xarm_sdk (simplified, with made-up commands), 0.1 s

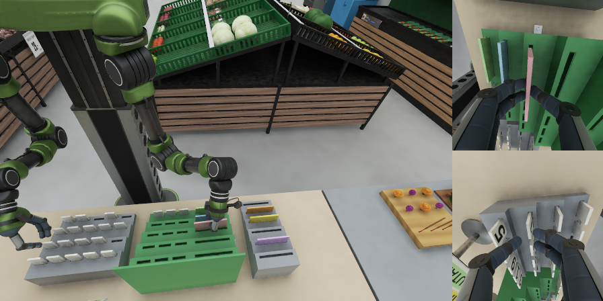R 424 -123 963, 15 26 -95, -99 2 -15, 18, tips 0 -18 145, 12 17 147, -12 17 147. L 418 462 987, 1 -17 -99, 100 1 1, 2, tips 0 10 145, 12 -9 146, -12 -8 147. Base. Camera 763 442 1730, -68 11 -72, 10 99 5
right.set_servo_cartesian([423.9, -123.1, 962.6, -171.2, 15.1, -88.7])
right.set_gripper_position(120)
right.move_thumb(0.0, -18.1, 145.5)
right.move_index(11.5, 17.0, 147.0)
right.move_middle(-11.5, 16.7, 146.7)
left.set_servo_cartesian([418.3, 461.9, 987.0, 179.5, 9.9, 90.7])
left.set_gripper_position(11)
left.move_thumb(0.0, 9.9, 144.5)
left.move_index(11.5, -9.4, 146.3)
left.move_middle(-11.5, -8.3, 146.6)
base.move(0.0, 0.0, 0.0)

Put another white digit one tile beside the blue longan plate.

right.set_servo_cartesian([424.0, -123.1, 959.6, -171.2, 15.1, -88.8])
right.set_gripper_position(122)
right.move_thumb(0.0, -17.7, 145.5)
right.move_index(11.5, 16.9, 147.1)
right.move_middle(-11.5, 17.0, 146.8)
left.set_servo_cartesian([418.2, 462.6, 985.0, 179.2, 10.0, 90.1])
left.set_gripper_position(0)
left.move_thumb(0.0, 2.6, 141.7)
left.move_index(11.5, -3.4, 143.4)
left.move_middle(-11.5, -0.8, 143.6)
